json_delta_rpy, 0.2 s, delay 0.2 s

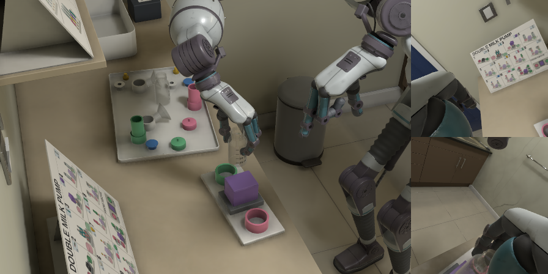R 703 34 193, -2 2 -100, -32 95 2, 41, tips 22 26 153, 34 87 155, 9 88 155. L 645 295 413, 0 0 -100, -100 0 0, 83, tips 22 14 152, 22 -126 154, 8 -54 93. Base. Camera 1371 1058 1213, -38 -67 -64, -87 50 -1

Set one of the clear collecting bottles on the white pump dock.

{"right": {"position": {"x": 5.9, "y": 42.9, "z": -5.5}, "rotation": {"roll": -0.3, "pitch": 0.2, "yaw": 2.3}, "grip": 0.21}}
